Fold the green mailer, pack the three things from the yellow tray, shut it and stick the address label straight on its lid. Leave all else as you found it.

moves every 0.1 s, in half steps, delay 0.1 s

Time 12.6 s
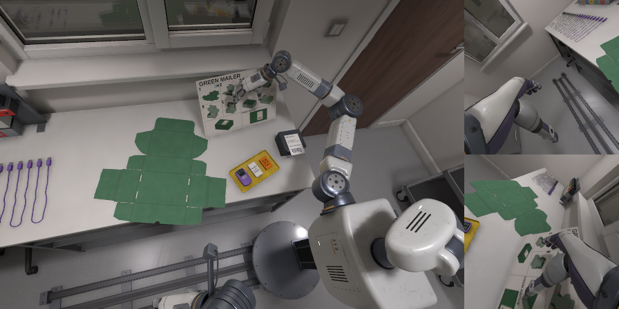C563 R542703420500600500402500478096t515488623i521606624m504606625r487607622l472604602e636672392 L488669232500600500598500522096t515512623i521394624m504394625r487393622l472396602e557651173

hold
R500496500 L500496500
R500488500e500488500 L500488500e500488500
R500474500e500474500 L500474500e500474500
R500462500e500460500 L500460500e500460500
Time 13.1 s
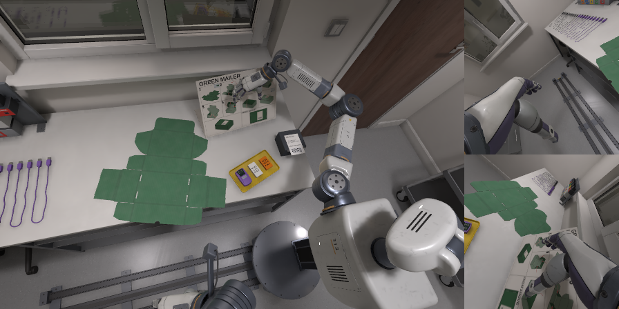C563 R542701420500600500402500478096t515488623i521606624m504606625r487607622l472604602e636672392 L488667232500600500598500522096t515512623i521394624m504394625r487393622l472396602e557650173

R500450500e500454500 L500450500e501454502
R500446500e498454501 L500446500e501452502
R500448500e498454501 L500450500e501452502
R500454500e500456500 L500454500e500454500
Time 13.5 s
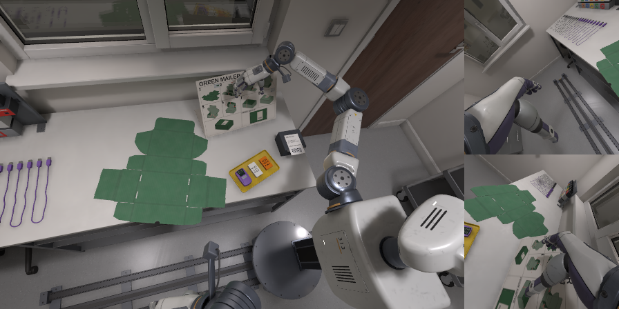C563 R542691420500600500402500478096t515488623i521606624m504606625r487607622l472604602e635663392 L488657232500600500598500522096t515512623i521394624m504394625r487393622l472396602e557642173

R500456500e500454500 L500456500e500456500
R500456500e500456500 L500456500e500456500
R500458500e500456500 L500458500e500458500
R500458500e500458500 L500458500e500458500
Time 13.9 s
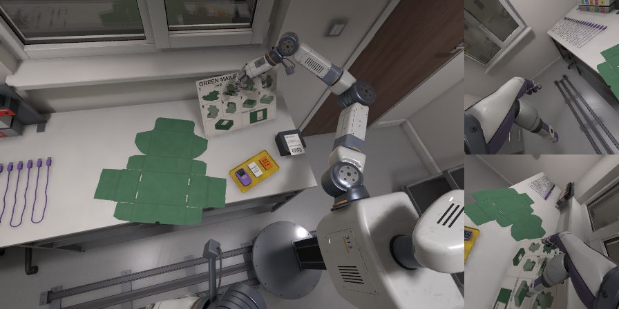C563 R542682420500600500402500478096t515488623i521606624m504606625r487607622l472604602e635654393 L488648232500600500598500522096t515512623i521394624m504394625r487393622l472396602e557632173

R500460500e500458500 L500460500e499460498
R500456500e500456500 L500456500e500456500
R500458500e500456500 L500458500e500456500
R500458500e500456500 L500458500e500456500
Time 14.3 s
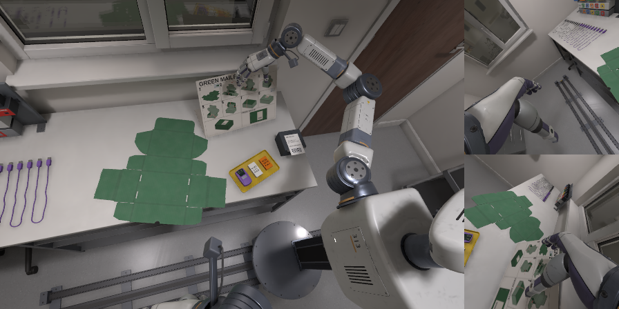C563 R542673420500600500402500478096t515488623i521606624m504606625r487607622l472604602e635645393 L488639232500600500598500522096t515512623i521394624m504394625r487393622l472396602e557624173

R500458500e500456500 L500458500e500456500
R500458500e500458500 L500458500e500458500
R500460500e500460500 L500460500e499460498
R500468500e502460499 L500468500e499462496
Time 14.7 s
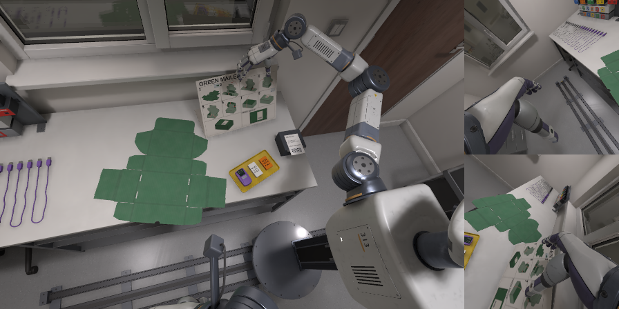C563 R542665420500600500402500478096t515488623i521606624m504606625r487607622l472604602e635636392 L488631232500600500598500522096t515512623i521394624m504394625r487393622l472396602e557615173

R500482500e502474499 L500482500e499476496
R500494500
hold
hold
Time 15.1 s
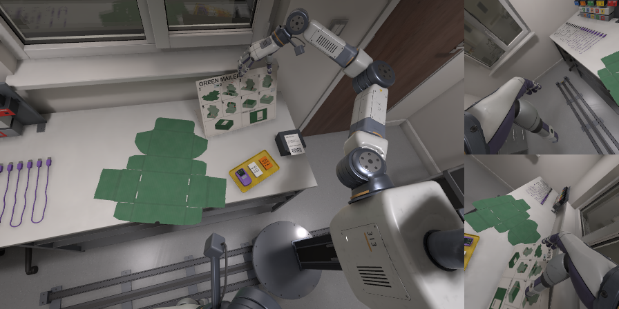C563 R543662420500600500402500478096t515488623i521606624m504606625r487607622l472604602e636631392 L489628232500600500598500522096t515512623i521394624m504394625r487393622l472396602e557610173

L500498500
hold
hold
B502500497
B504500492
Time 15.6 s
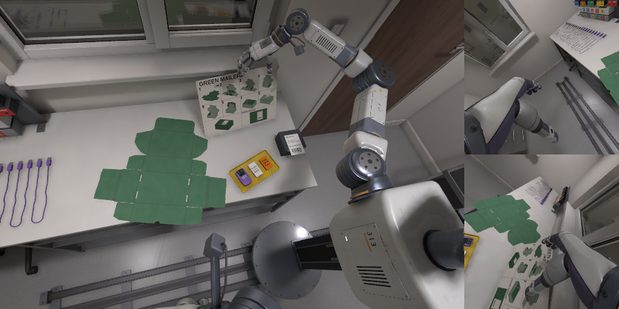C563 R543661421500600500402500478096t515488623i521606624m504606625r487607622l472604602e636631392 L488628232500600500598500522096t515512623i521394624m504394625r487393622l472396602e556610173

B507500485
B511500479
B515500473
B518501467
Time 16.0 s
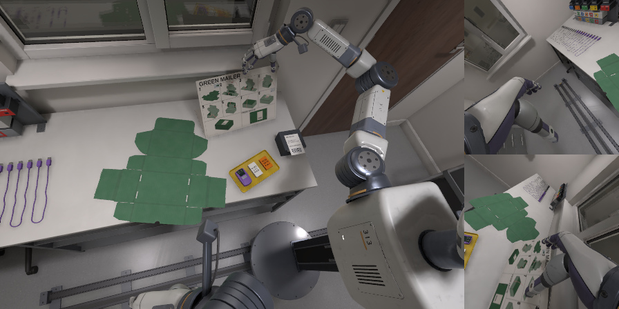C563 R548661425500600500401500484096t515488623i521606624m504606625r487607622l472604602e639631391 L483627240500600500599500516096t515512623i521394624m504394625r487393622l472396602e547610177

B521502462
B525502456
B530503451
B534506446
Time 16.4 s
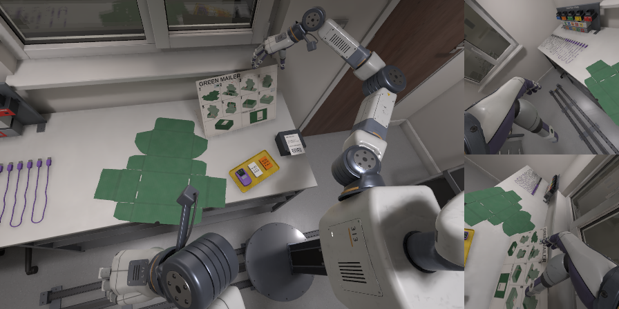C563 R558661431500600500400500495096t515488623i521606624m504606625r487607622l472604602e644631389 L473627254500600500600500505096t515512623i521394624m504394625r487393622l472396602e533610183

B538508441
B541509437
B544513433
B547517429
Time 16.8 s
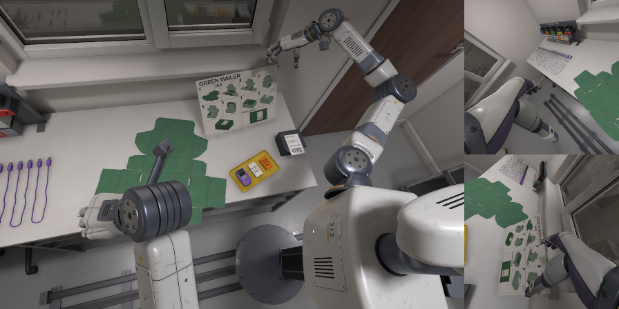C563 R573661436500600500401500513096t515488623i521606624m504606625r487607622l472604602e650631380 L457628277500600500599500487096t515512623i521394624m504394625r487393622l472396602e505610197

B551520426
B553524423
B554529421
B555534418
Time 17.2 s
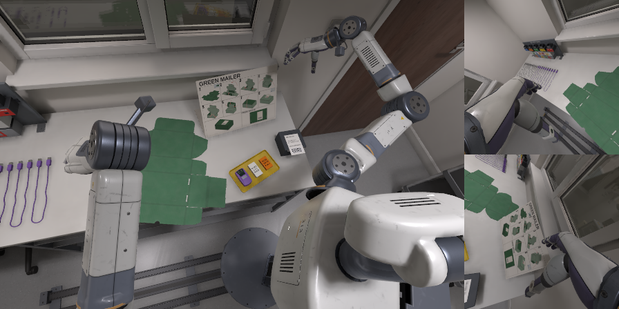C563 R591662434500600500406500535096t515488623i521606624m504606625r487607622l472604602e654631362 L443628305500600500594500465096t515512623i521394624m504394625r487393622l472396602e472610216

B555539416
B555544414
B553548415
B550552414
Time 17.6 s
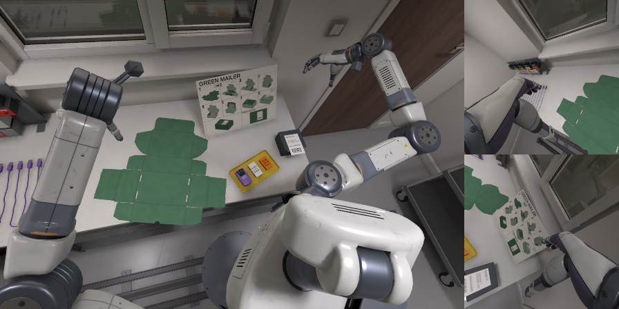C563 R611662417500600500420500560096t515488623i521606624m504606625r487607622l472604602e650631328 L432628335500600500580500440096t515512623i521394624m504394625r487393622l472396602e432610245

B546555413
B542556415
B538559415
B533560416
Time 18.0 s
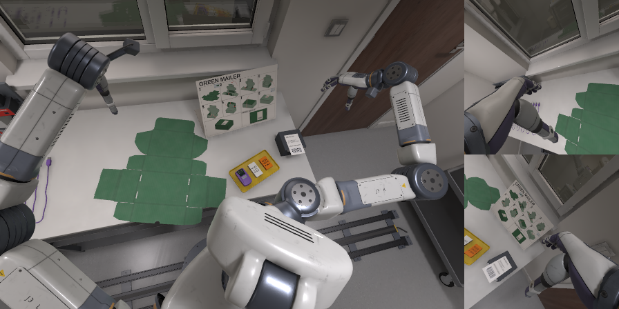C563 R623662389500600500438500578096t515488623i521606624m504606625r487607622l472604602e639631293 L430628356500600500562500422096t515512623i521394624m504394625r487393622l472396602e407610268

B529559418
B524558419
B518557422
B514553427
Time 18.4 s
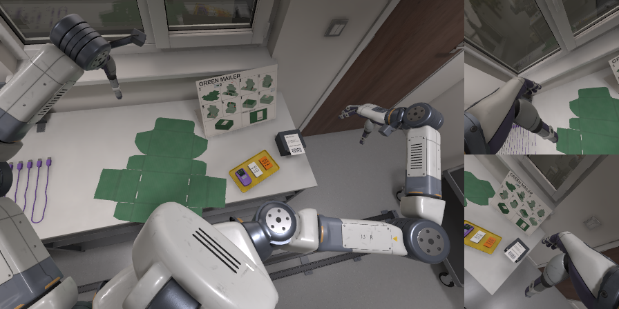C563 R630661358500600500456500590096t515488623i521606624m504606625r487607622l472604602e627631265 L434628367500600500544500410096t515512623i521394624m504394625r487393622l472396602e394610284

B511550429
B507547432
B504543436
B502538442
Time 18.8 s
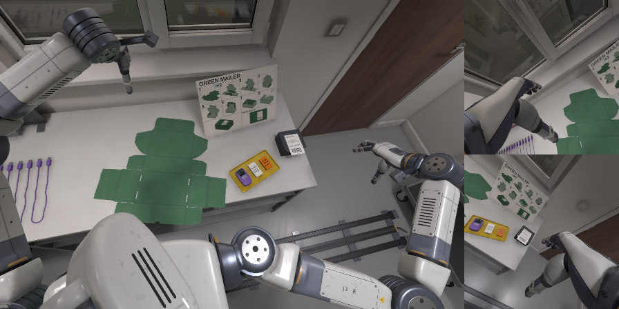C563 R633661323500600500476500597096t515488623i521606624m504606625r487607622l472604602e609631233 L443628372500600500524500403096t515512623i521394624m504394625r487393622l472396602e386610301

B500535446
B498531450
B498526456
B498522462
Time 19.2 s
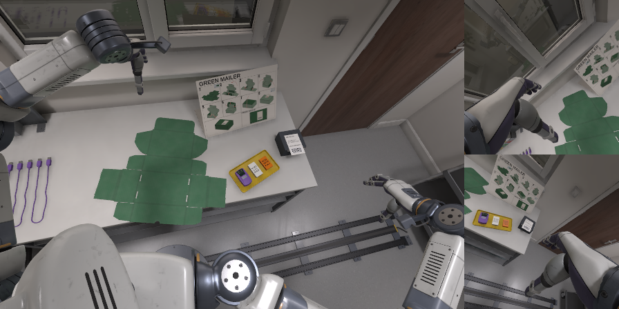C563 R632661291500600500493500600096t515488623i521606624m504606625r487607622l472604602e591631203 L453627372500600500507500400096t515512623i521394624m504394625r487393622l472396602e385610313

B497518468
B497514473
B498511479
B498508485
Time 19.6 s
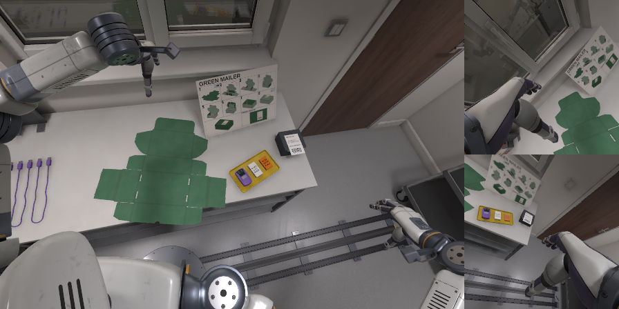C563 R631661275500600500501500600096t515488623i521606624m504606625r487607622l472604602e582631191 L459627371500600500499500400096t515512623i521394624m504394625r487393622l472396602e387610318

B498505491
hold
hold
hold
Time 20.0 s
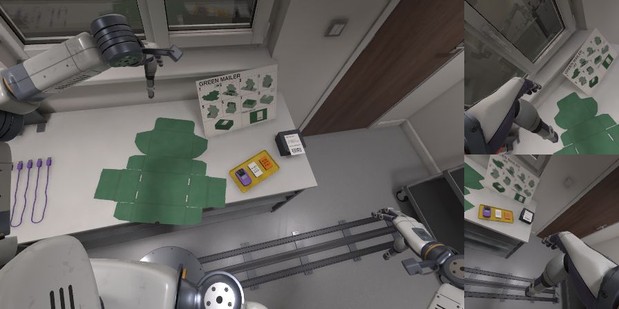C563 R630661271500600500503500600096t515488623i521606624m504606625r487607622l472604602e580631188 L461627370500600500497500400096t515512623i521394624m504394625r487393622l472396602e387610319

hold
hold
hold
R467522520497498499500 L477536489498504501500
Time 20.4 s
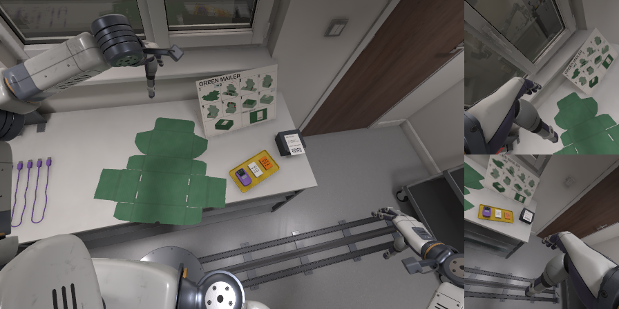C563 R631662272500600500503500600096t515488623i521606624m504606625r487607622l472604602e581631188 L461628370500600500497500400096t515512623i521394624m504394625r487393622l472396602e387610319

R435546539496498499500 L454572477496508501500
R414558550496498499500 L438594472494510502500
R411556549496498499500 L436592473494510500500
R415556548496496499500 L442590471494510500500e426550487
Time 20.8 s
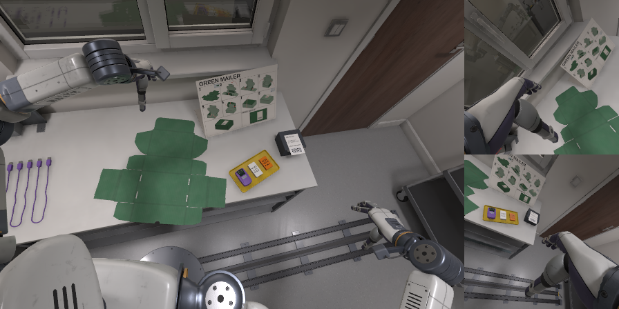C563 R618670279500600497502503600096t515488623i521606624m504606625r487607622l472604602e580631187 L452641366499600498492498400096t515512623i521394624m504394625r487393622l472396602e377618319

R417560547496496499500 L445590470492510503500
R417560549496498499500 L445592470492510503500
R417558549496498499500 L444592471494510502500
R415558550494498500500 L440590474494510502500
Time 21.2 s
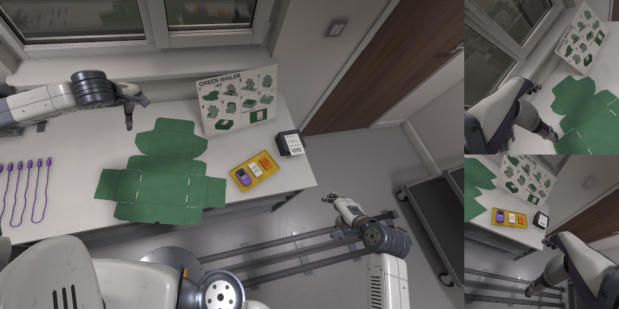C563 R601682288501600494500506600096t515488623i521606624m504606625r487607622l472604602e580629188 L441660360498600493485493401096t515512623i521394624m504394625r487393622l472396602e362628315

R414558550494496500500 L440590474494508502500
R415558550496496499500e529500549 L442592473494508502500e437542462
R417558549496496499500e531508561 L444592471494510502500
R417558549496498499500e533514565 L444590472494510500500
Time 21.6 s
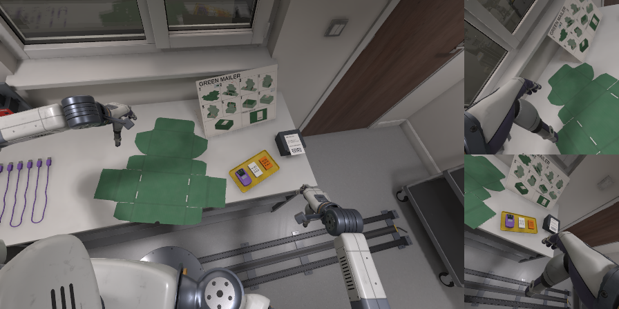C563 R584694298502599490497510599096t515488623i521606624m504606625r487607622l472604602e585627197 L429678354496599490479489403096t515512623i521394624m504394625r487393622l472396602e349639308

R415558548496498499500 L442590473494510500500
R415556550496498499500 L442590473494510502500
R417556549496498499500 L442590473494510502500
R417558549496498499500 L444590472494510502500
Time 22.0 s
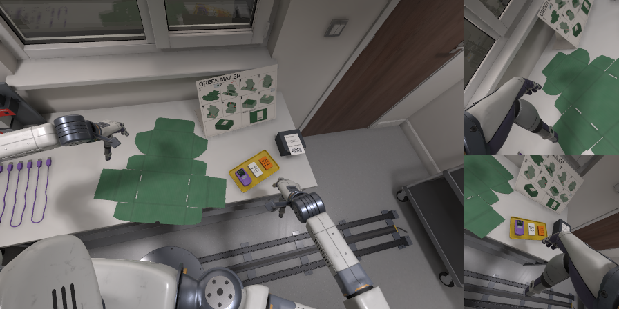C563 R565707309503599486496514599096t515488623i521606624m504606625r487607622l472604602e593632217 L416699347494599486471485405096t515512623i521394624m504394625r487393622l472396602e335648296

R417560549496498499500 L443592475494508502500e462522450
R415558550495496497500 L443592475494508502500e468514454
R415558550495496497500 L441592476494510502500e469516453
R415558550496498499500 L440592474494510502500e472516455
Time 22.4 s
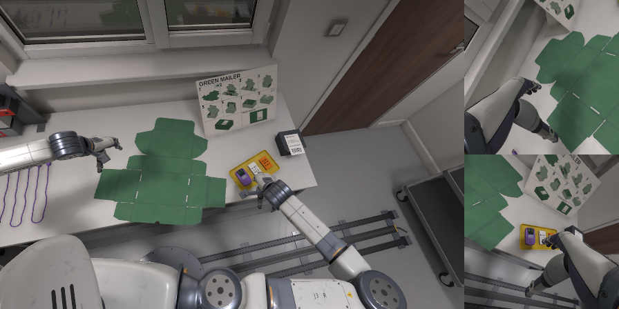C563 R550717317504598483494518598096t515488623i521606624m504606625r487607622l472604602e595638234 L406715343492598483466481408096t515512623i521394624m504394625r487393622l472396602e330651288

R415558550496498499500 L442592473494510500500e477518457
R415558550496498499500 L442592473494508500500e481516462
R417558547494496500500e463546610 L443592475494508502500
R417558547494496500500 L444590477494510502500
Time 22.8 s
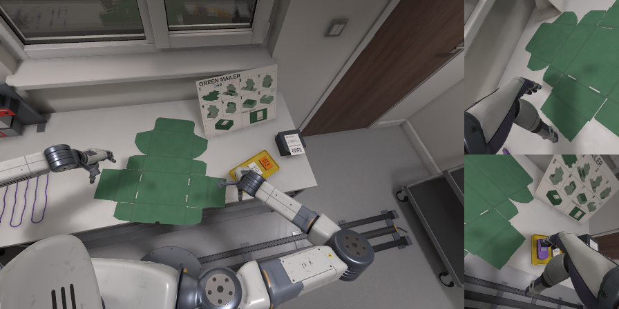C563 R533729327505598479492521597096t515488623i521606624m504606625r487607622l472604602e592648257 L394734337490597479460477411096t515512623i521394624m504394625r487393622l472396602e325655280

R416558552 L446584476496510501500
R415558550496498499500 L465554484498506501500
R420554546496498499500 L487522492
R451534529497498499500
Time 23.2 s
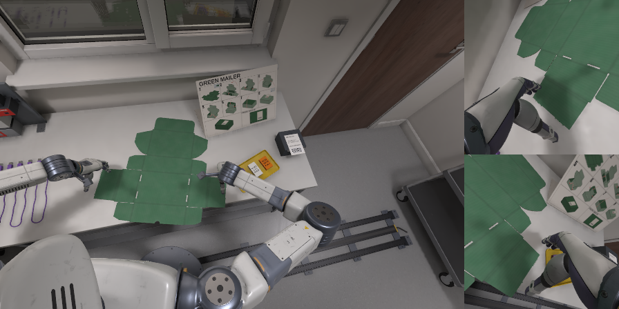C563 R516741337505597475490525596096t515488623i521606624m504606625r487607622l472604602e581658277 L385747333488597477456474414096t515512623i521394624m504394625r487393622l472396602e323657275

R480514511
hold
hold
hold
